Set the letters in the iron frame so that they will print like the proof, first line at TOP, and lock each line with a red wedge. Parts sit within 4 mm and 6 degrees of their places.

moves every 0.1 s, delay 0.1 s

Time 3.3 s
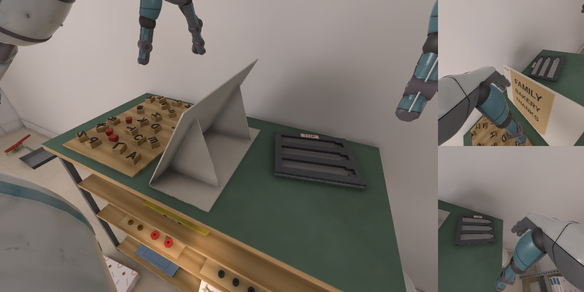C537 R570529313500600500574500567119t521486652i530630654m506630655e628490210 L479530371499600500426500433119t521514652i530370654m506370654e372547340

hold
Li499500500m500502500
Li497500500m500524498
Li494500500m500554482
Li493500499m502565454
Lm503546449
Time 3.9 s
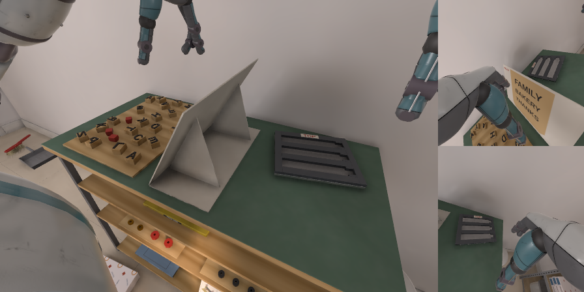C537 R570529313500600500574500567119t521486652i530630654m506630655e628490210 L479530371499600500426500433101t521514652i525371653m506414643e372547340

Lm502519465
hold
Lm500502492
Lm500500494
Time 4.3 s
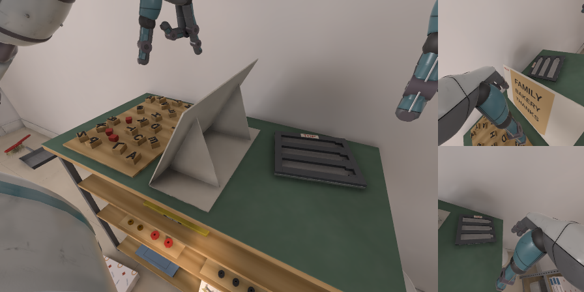C537 R570529313500600500574500567119t521486652i530630654m506630655e628490210 L479530371499600500426500433083t521514652i522374654m508446598e372547340

R500498500 L500498500
R500494500e503506506 L500494500e501497501
R499488499e504508509 L500489499e502493502
R500483500e503504509 L500483499e502487501
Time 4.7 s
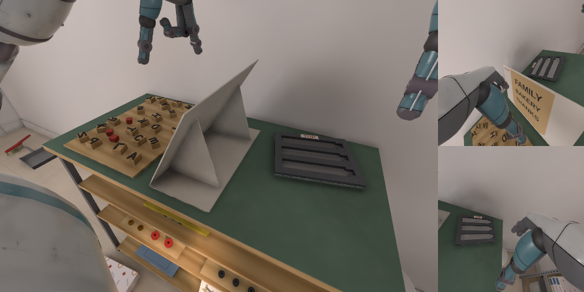C537 R570529313500600500574500567119t521486652i530630654m506630655e629493211 L479529371500600500426500433083t521514652i522374654m508445593e373548341

R500479500e501499508 L500479499500500500500e502483502
R500473499e500495508 L500473500e503478503
R499473499e500493507 L500473500e502477502
R500474500500500499500e499489505 L500474500e501476501
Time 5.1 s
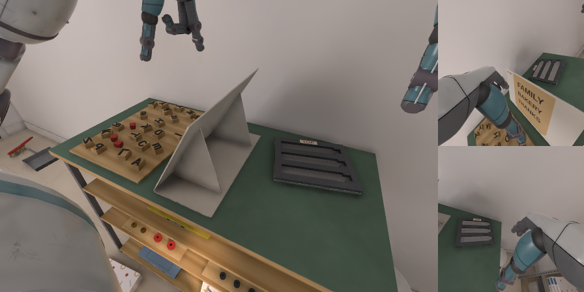C537 R571526314500600500574500567119t521486652i530630654m506630655e631500216 L480528372500600500426500433083t521514652i522374654m508445593e375549343

R500479500e499488504 L500478500e500479500
R500478500e499487503 L500477500e500478500
R500476500e499485502 L500476500e499477499
R500476500e498485502 L500476500e499476499
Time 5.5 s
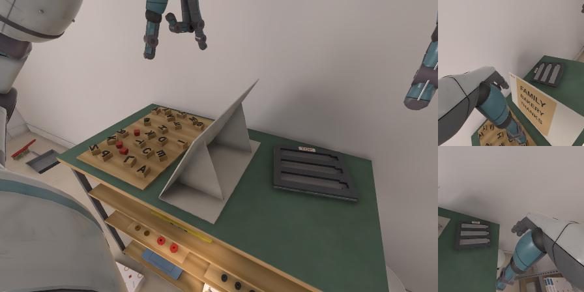C537 R573526315501600500574499568119t521486652i530630654m506630655e632505219 L482527374500600500426500433083t521514652i522374654m508445593e377549345

R500480500e498487502 L500480500e499481499
R500481500e499488502 L500481500e500482500
R500478500e498485501 L500478500501500499500e499480499
R500479500e498485501 L500479500e499480499
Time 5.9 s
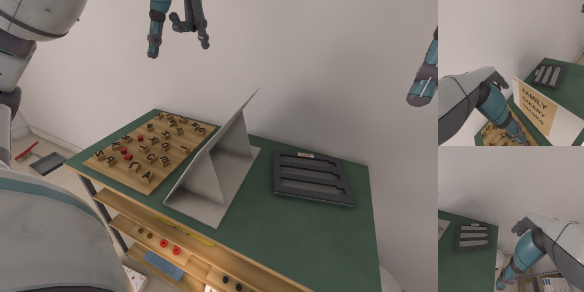C537 R574526317501600500574500568119t521486652i530630654m506630655e633508221 L483527375500600500426500433083t521514652i522374654m508445593e378549346

R499481499e498486501 L499481499e499480499
R499481500501500500500e498486501 L499480500e499480499
R500477500e498484501 L500477500e499476499
R500474500e497482501 L500474500e499473499
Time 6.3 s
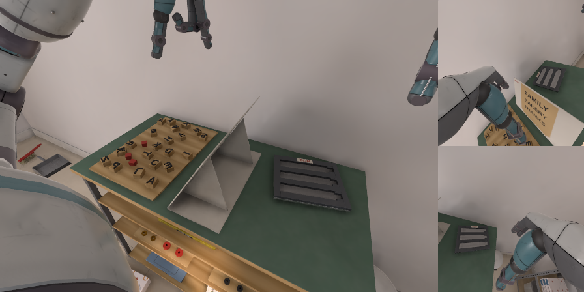C537 R576527318501600501574499567119t521486652i530630654m506630655e634511223 L485528377500600501426501433083t521514652i522374654m508445593e380550347

R500474500e496481501 L500474500e498472498
R500476500e496482500 L500475500e497472497
R500476500e495483500 L500476500e497471497
R500479500e495485500 L500478499e496474496
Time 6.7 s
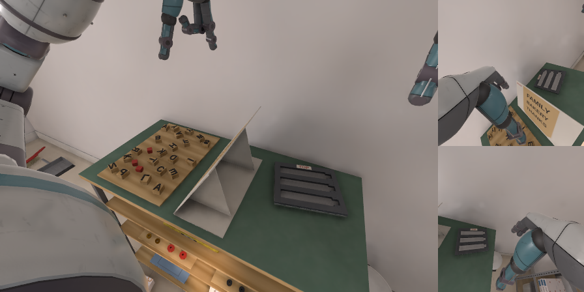C537 R579528321501600501574499568119t521486652i530630654m506630655e635515226 L488529379500600501426501433083t521514652i522374654m508445593e382550349

R500482500e495489500 L501482500e496476496
R501486501e495490498 L501485501e495477496
R502491501499500500500e496496500 L501490501499500501500e496482496
R502500501e498506503 L502498501
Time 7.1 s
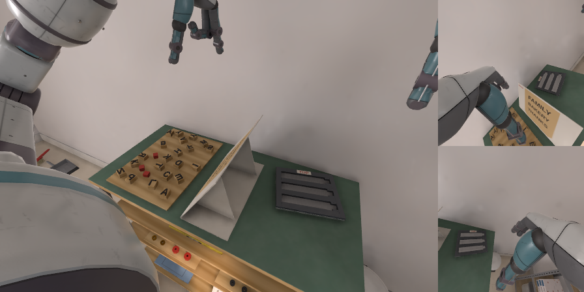C537 R583532325501600501574499568119t521486652i530630654m506630655e638521229 L492533383500600501426501433083t521514652i522374654m508445593e384551352

R501503502e499509505 L502502501
R501501502500500500500e500506503 L501501502
hold
hold
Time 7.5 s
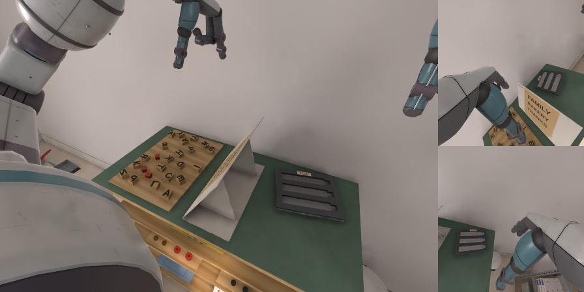C537 R585535326500600500574500568119t521486652i530630654m506630655e638526231 L494535384499600500426499433083t521514652i522374654m508445593e385550352

hold
B500500499
B501503491
B502508477
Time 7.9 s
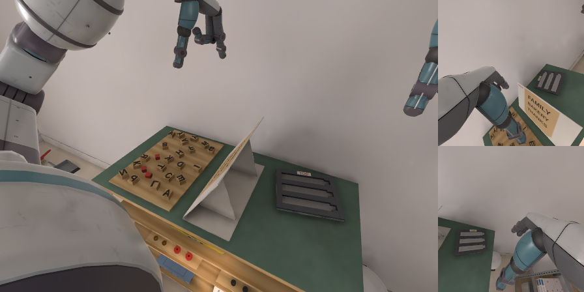C537 R585534326500600500574500568119t521486652i530630654m506630655e638526232 L493535384499600500426500433083t521514652i522374654m508445593e385550352

B503514459
B505518445
B506522434
B507524427
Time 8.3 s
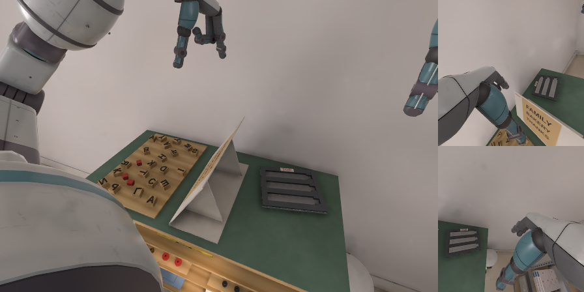C537 R585534326500600500574500568119t521486652i530630654m506630655e638526234 L494535384499600500426500433083t521514652i522374654m508445593e383550349

L501500500 B508525423
B508525424
B507523430
B506520439
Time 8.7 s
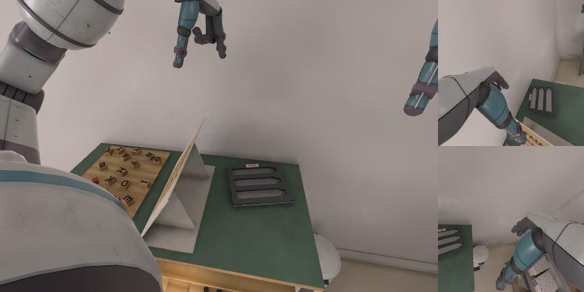C537 R585534326500600500574500568119t521486652i530630654m506630655e638525234 L494535384499600500426499433083t521514652i522374654m508445593e382550348

B504516451
B503511465
B501506482
hold
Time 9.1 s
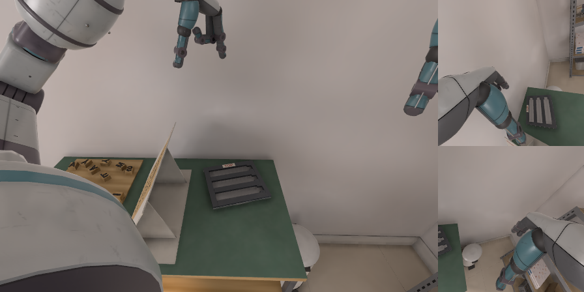C537 R585534326500600500574500568119t521486652i530630654m506630655e638525232 L493535384499600500426499433083t521514652i522374654m508445593e384550350

hold
hold
hold
hold
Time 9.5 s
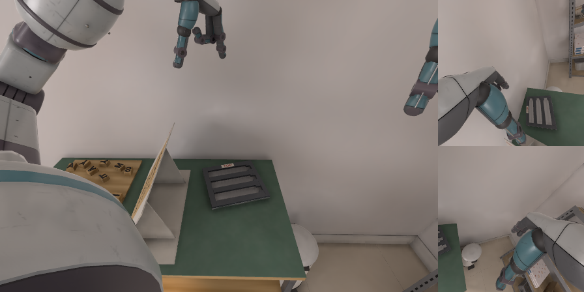C537 R585534326500600500574500568119t521486652i530630654m506630655e638525232 L493535384499600500426500433083t521514652i522374654m508445593e385550352

L495505503500501500500t500499500i500501500
L487512505501502501500t500496501i500505500
L475523509502504501500t500493501i500507500
L464532512503506502500t500491501i500506499
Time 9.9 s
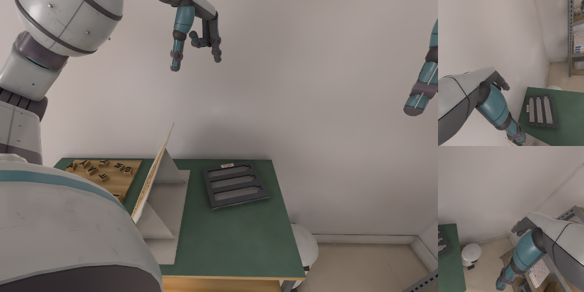C537 R585534326500600500574500568119t521486652i530630654m506630655e638525231 L490538386499600501425500434077t522511652i522382656m508445593e385555352

L455541515503508502500t500490500i500506498
L451545517504509503500t499490500i499507499
L450547518504509503500t499490500i499508500e503568474
L450547517504509504500t500490500i500510500
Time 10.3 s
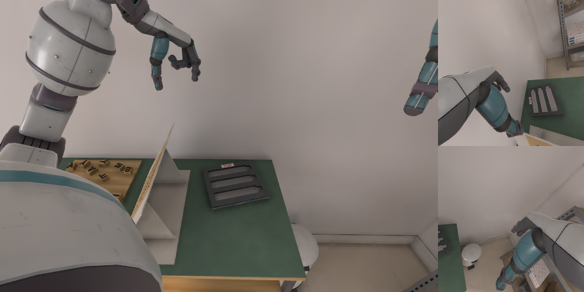C537 R585534326500600500574500568119t521486652i530630654m506630655e638525231 L472554391497600506418501443060t521498653i521390654m508445593e387583346

L449546517504509503500t500489500i500510500
L449546517504509503500t500489500i500511500
L449547518505509503500t500489500i500506500
L449547518505509503500t500490500i500505500
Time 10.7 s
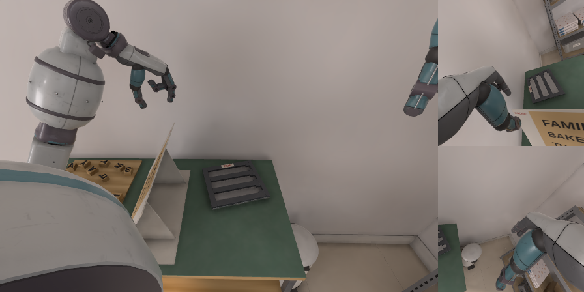C537 R585534326500600500574500568119t521486652i530630654m506630655e638526231 L452573399496599512411502454040t521485653i521403655m508445593e388607334

L449547518505509503500t501500500i500503500
L449546517505509503500t501491499i502514498m500500498
L449546517505509503500t500499500i500502500m500500501
L448546517505509502500t500501500i500499500m500500501
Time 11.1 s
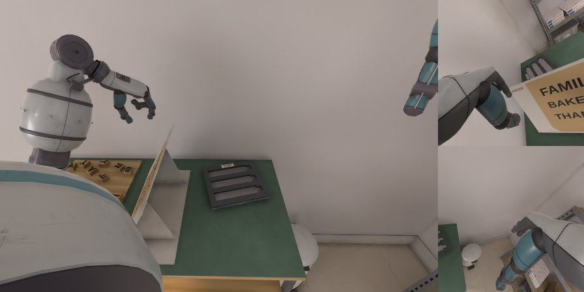C537 R585534326500600500574500568119t521486652i530630654m506630655e638525231 L432592406495598519406502466027t522476653i523413654m508446592e388620321

L448546518505509502500t500500501
L449546518505509502500t500499500
L449546517505509502500t500498500
L449546517505508501500
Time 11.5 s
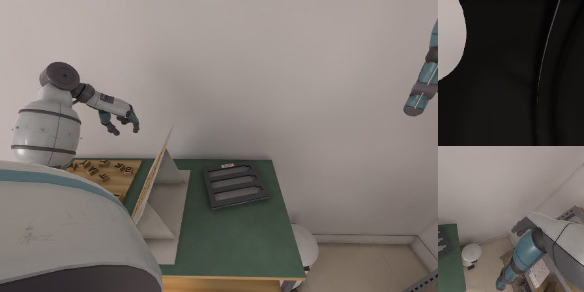C537 R585534326500600500574500568119t521486652i530630654m506630655e638525231 L411610413497597526402502479029t522476653i522409654m508446593e386625312

L448546518505508501500
L449546518506509501500
L449546518506509501500
L449546517505509501500
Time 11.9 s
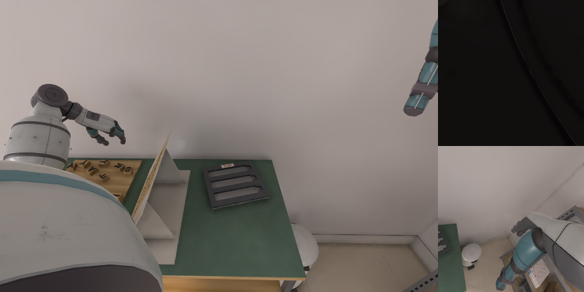C537 R585534326500600500574500568119t521486652i530630654m506630655e638525231 L391629420500595532400503492029t522476653i522408654m508446593e384626308

L449545518505508501500
L452543517505508501500
L459538515505507501500
L468531512504505501500
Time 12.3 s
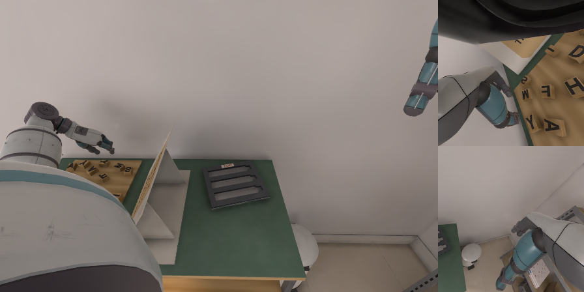C537 R585534326500600500574500568119t521486652i530630654m506630655e638525231 L371647426505592538400504504029t522476653i522408654m508446593e381621310

L480522508
L490514504501501502500
L497507502
hold
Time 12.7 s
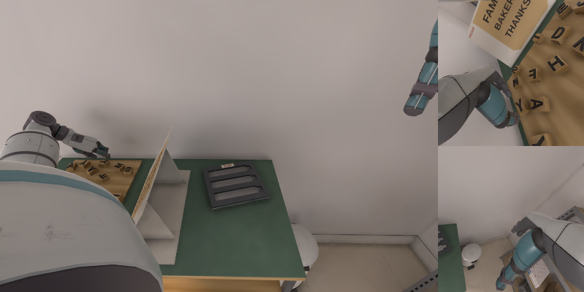C537 R585534326500600500574500568119t521486652i530630654m506630655e638525231 L364655429506591540400503508029t522476653i522408654m508446593e380617314

L500500500
hold
hold
L500505501
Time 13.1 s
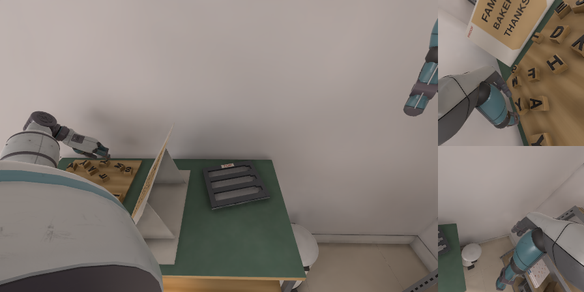C537 R585534326500600500574500568119t521486652i530630654m506630655e638525231 L364655429505591540400502508029t522476653i522408654m508446593e380617314

L501510501
L501515500500500501500
L501516500t500498500
L501515500t500495500i500504500
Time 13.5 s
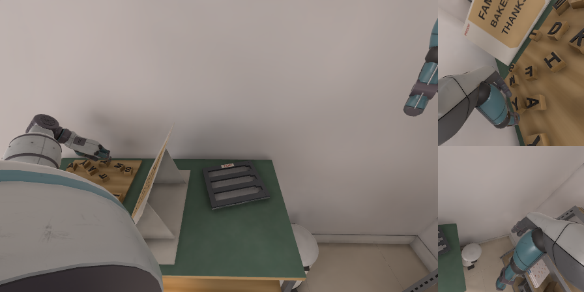C537 R585534326500600500574500568119t521486652i530630654m506630655e638525231 L364660429505591540400501508029t522476653i522408654m508446593e380617314

L500511500
L500506500t500496500
Lt499496500i500503500
Lt499496500i500503500
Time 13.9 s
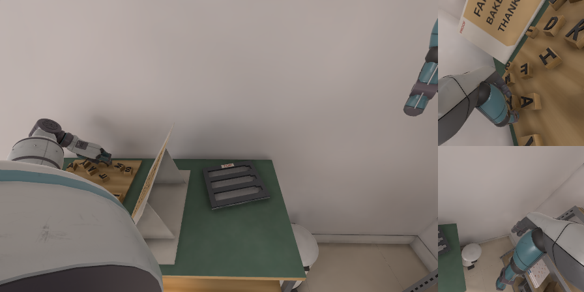C537 R585534326500600500574500568119t521486652i530630654m506630655e638525231 L364664429505591540400501508022t522471653i522412654m508446593e381618314

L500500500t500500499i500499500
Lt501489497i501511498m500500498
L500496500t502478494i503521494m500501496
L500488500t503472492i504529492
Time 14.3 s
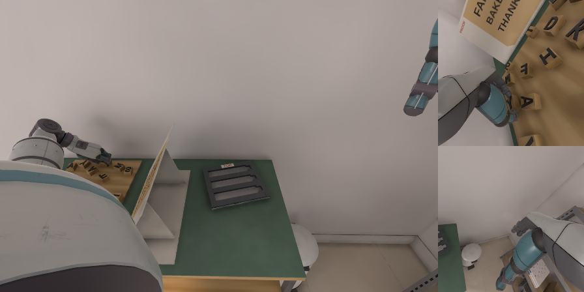C537 R585534326500600500574500568119t521486652i530630654m506630655e638525231 L364664429504591540400501508019t521469652i522413654m508446592e381618314

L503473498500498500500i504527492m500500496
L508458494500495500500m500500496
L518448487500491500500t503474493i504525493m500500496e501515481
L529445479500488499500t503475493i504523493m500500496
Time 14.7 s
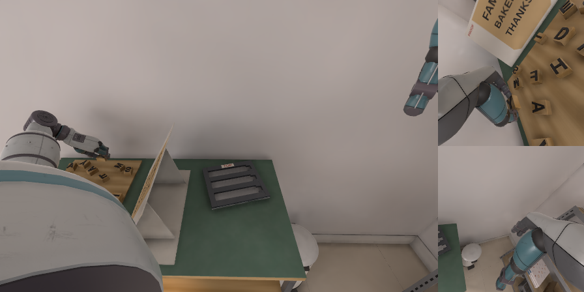C537 R585534326500600500574500568119t521486652i530630654m506630655e638525231 L366651428502591541400501503018t521468653i523415654m508446586e380619312

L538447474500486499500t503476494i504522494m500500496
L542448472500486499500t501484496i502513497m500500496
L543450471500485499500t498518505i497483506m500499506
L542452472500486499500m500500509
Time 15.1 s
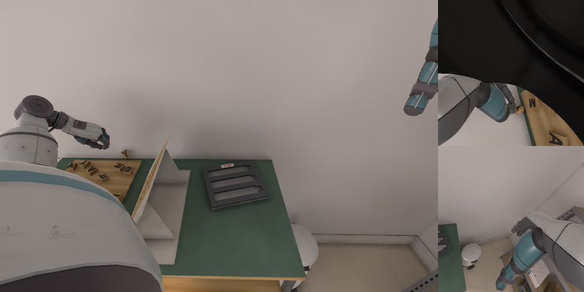C537 R585534326500600500574500567119t521486652i530630654m506630655e638525231 L381630418494591541401501484000t523449649i526432650m509446582e382628302

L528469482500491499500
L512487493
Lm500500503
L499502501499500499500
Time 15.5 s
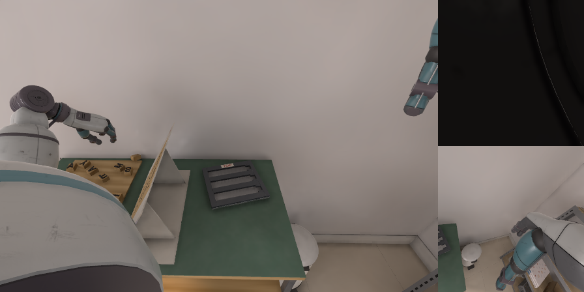C537 R585534326500600500574500567119t521486652i530630654m506630655e638525232 L390619412490591540404501473015t522467653i523416655m509446591e384632298

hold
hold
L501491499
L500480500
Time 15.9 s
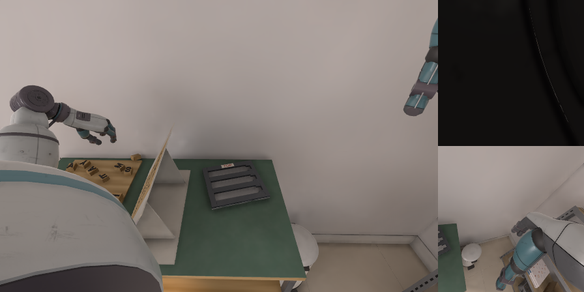C537 R585534326500600500574500568119t521486652i530630654m506630655e638525231 L390619411490591540404502473016t522467653i523416655m509446593e384632298

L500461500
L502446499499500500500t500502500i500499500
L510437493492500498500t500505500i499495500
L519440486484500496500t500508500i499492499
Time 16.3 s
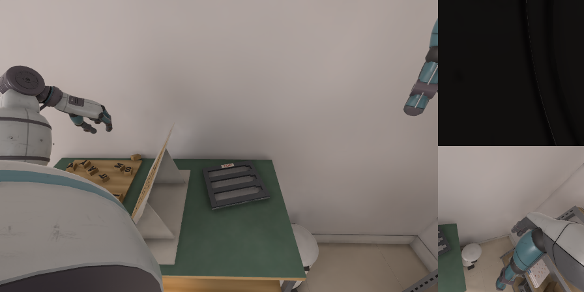C537 R585534326500600500574500568119t521486652i530630654m506630655e638525231 L391602411490592539404502473017t522468653i523415655m509446593e381626303

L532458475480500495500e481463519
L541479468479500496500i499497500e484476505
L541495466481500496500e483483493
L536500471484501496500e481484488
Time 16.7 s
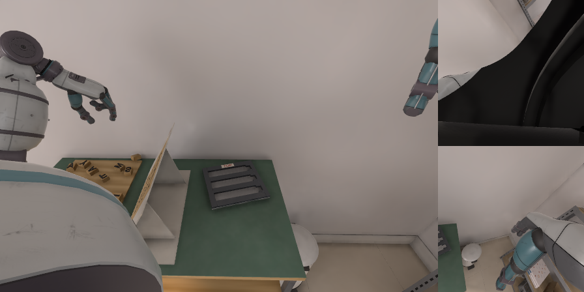C537 R585535326500600500574500568119t521486652i530630654m506630655e638525231 L404588400496599514404500472028t522475653i522408655m509446593e374612311

L525503480489500496500e482484487
L515504488493500497500e488490490
L507504494e494496494
hold
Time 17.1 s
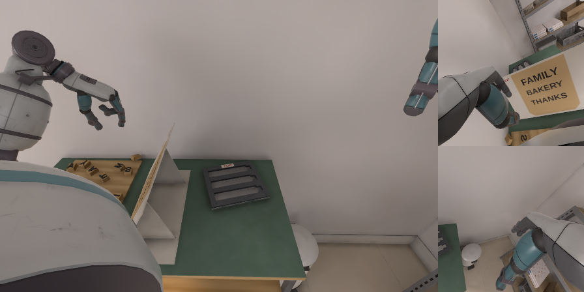C537 R585534326500600500574500568119t521486652i530630654m506630655e638525231 L414589392499600501404499473028t522475653i522408655m509446593e368607307

hold
hold
hold
Le497497498
Le491490494
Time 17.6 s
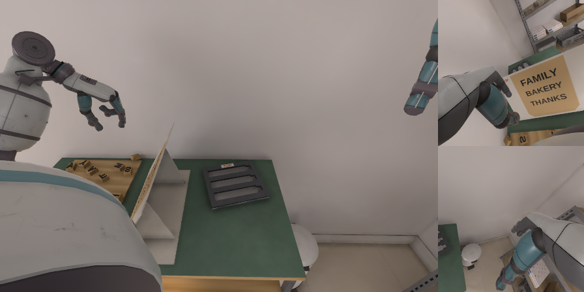C537 R585534326500600500574500568119t521486652i530630654m506630655e638525231 L414589392500600500404500473028t522475653i522408655m509446593e367606306

Le486483491
Le485481490
Le485481489
Le486481490
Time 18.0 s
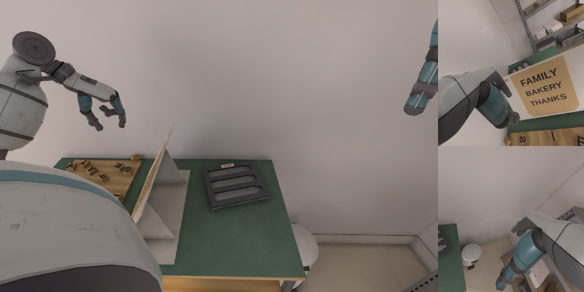C537 R585534326500600500574500568119t521486652i530630654m506630655e638525231 L414589392500600500404500473028t522475653i522408655m509446593e363601303

L500499500e486480490
Le487480491
Le488481491
Le489482491
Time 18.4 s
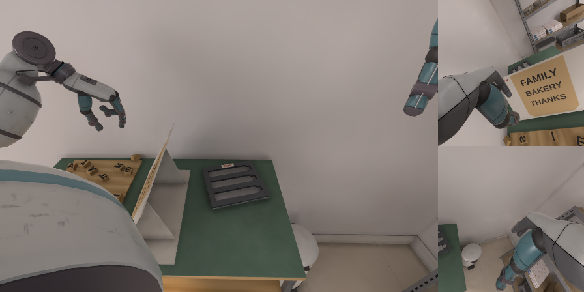C537 R585534326500600500574500568119t521486652i530630654m506630655e638525231 L414589392500600500404500473028t522475653i522408655m509446593e357593299

hold
hold
hold
L499505504498496500500t500498500i500502500
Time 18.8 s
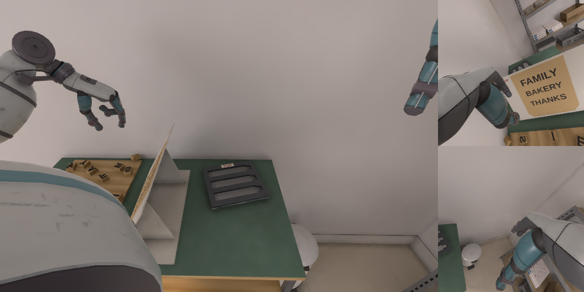C537 R585534326500600500574500568119t521486652i530630654m506630655e638525231 L414589392500600500404500473028t522475653i522408655m509446593e354588297

L497511509496491499500t500499500i500501500
L495521516493481498500t500493499i501507499m500500499
L493529522491472497500t500499500i500502500m500499500
L490537527489465495500t500499500i500502500e499506490
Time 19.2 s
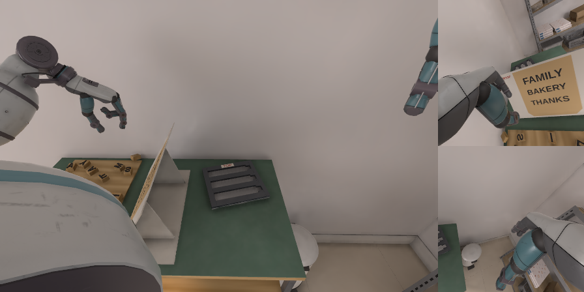C537 R585534326500600500574500568119t521486652i530630654m506630655e638525231 L413593395502600495408499461024t522473653i522410655m509446593e354589296

L489540529489461493500t500492499i501509499m500500498e499507488
L488542529489459491500t500501500i500501500m500500501
L488542529491459490500t500499500i500502500m500500501
L487543528493459489500t500503501i500496501
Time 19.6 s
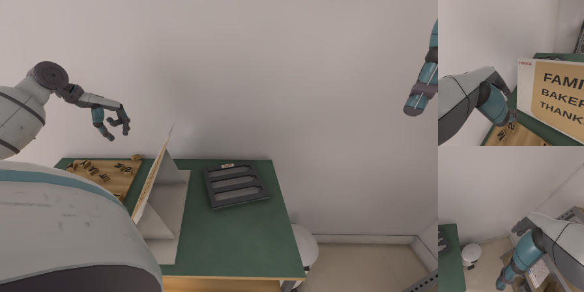C537 R585535326500600500574500568119t521486652i530630654m506630655e638525231 L410609405516597483439496421016t522468652i523417654m509446592e354592293

L487543527494459488500i500498500
L486543526496459487500
L485544525498458486500
L484544523501458486500
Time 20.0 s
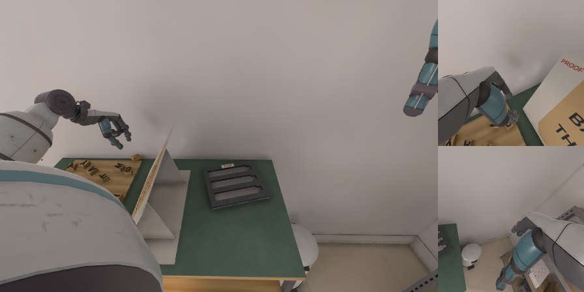C537 R585535326500600500574500568119t521486652i530630654m506630655e638526231 L405625417540591489490493401021t521471653i523413655m509445593e357601288

L484544521502458486500
L483543519504459487500
L482543518506459488500
L482541515507461489500
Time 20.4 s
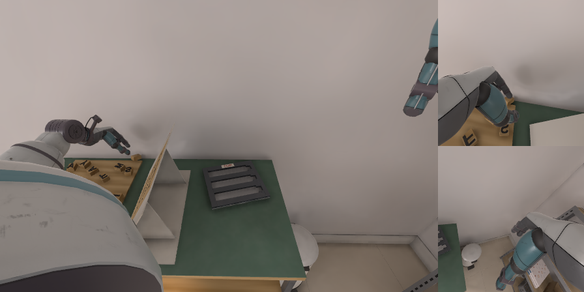C537 R585535326500600500574500568119t521486652i530630654m506630655e638526231 L399642427556581518543490410021t522471653i523413655m509445593e365617280

L483537513508465491500
L487528510506474494500
L492519507504483497500
L496509504502491499500
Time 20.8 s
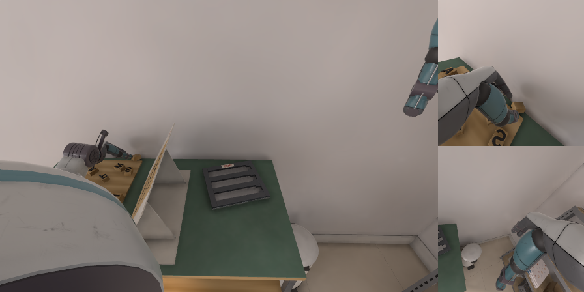C537 R585535326500600500574500568119t521486652i530630654m506630655e638525231 L392656433550570550577489438021t522471653i523413655m509445593e383638275

hold
hold
hold
hold
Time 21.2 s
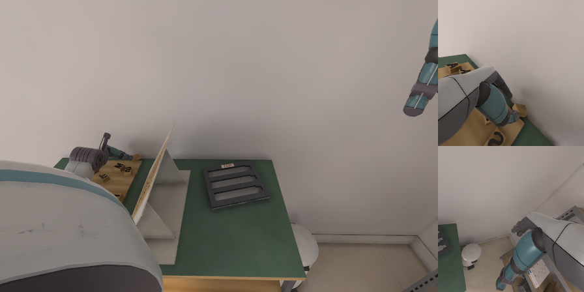C537 R585535326500600500574500568119t521486652i530630654m506630655e638526231 L391658435547569555582489444021t522471653i523413655m509445593e388642276

L502504503501500500500
L505509506
L507513507
L509512508
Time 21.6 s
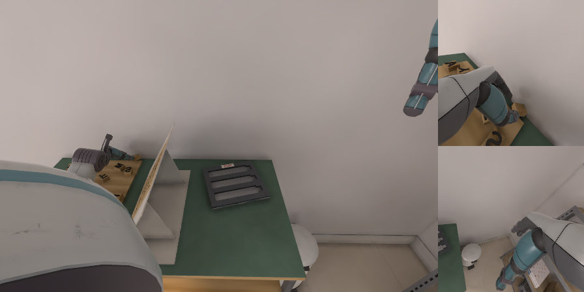C537 R585535326500600500574500568119t521486652i530630654m506630655e638526231 L392660436547568556582490444021t522471653i523413655m509445593e389642276

L509510507
L508508506
L505506504
L503504503
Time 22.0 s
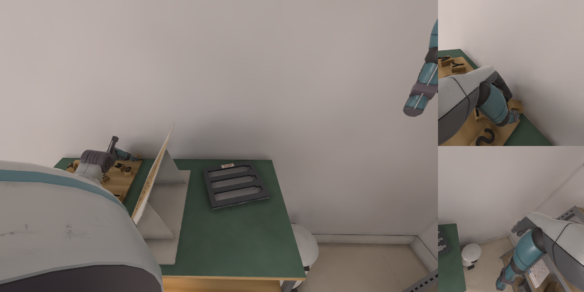C537 R585535326500600500574500568119t521486652i530630654m506630655e638526231 L395664439547568556582490444021t522471653i523413655m509445593e392644278

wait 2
Lt500498500i500501500
Lt500494500i500504500
hold
Lt500495500i500504500
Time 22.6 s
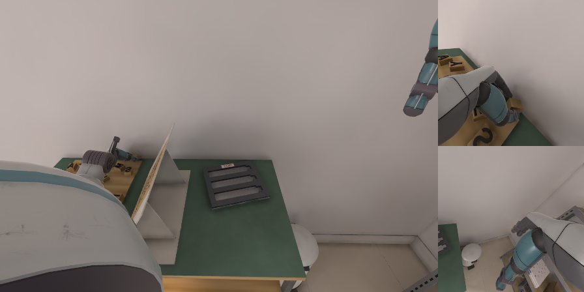C537 R585535326500600500574500568119t521486652i530630654m506630655e638526231 L395665439547568556582490444018t522469653i523414655m509445593e393645279

Li501504500
Lt500492498i501508498m500500498
Lt501482495i502517495m500501496
Lt502479493i503519494
